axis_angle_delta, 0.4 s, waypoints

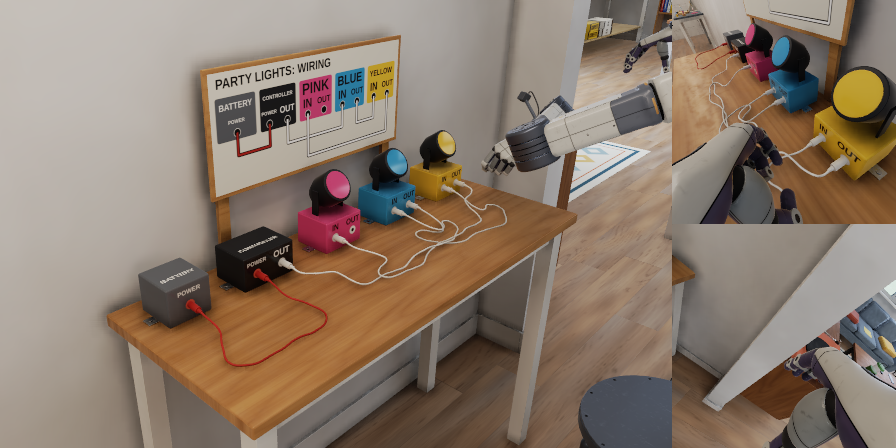R 376 -442 1110, 0 0 -100, 100 0 0, 96, tips 15 -12 123, 21 106 124, 4 106 125, -13 107 122, -28 104 102. L 553 117 905, 46 -15 -88, -25 -97 3, 17, tips 17 -24 106, 17 -69 107, 6 -44 74, -10 -41 65, -21 -39 59. Base. Camera -226 1635 1519, 60 -68 -43, -75 -67 1

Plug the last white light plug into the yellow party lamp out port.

right position: 0.0 0.0 0.0; rotation: -0.78 0.62 -0.06 0.1
left position: -1.5 0.0 0.8; rotation: -0.14 -0.28 -0.95 2.3; thumb: 0.0 0.0 0.0; index: 0.0 0.0 0.0; middle: 0.0 0.0 0.0; ring: 0.0 0.1 0.0; little: 0.0 0.0 0.0
base: 0.0 0.0 0.0
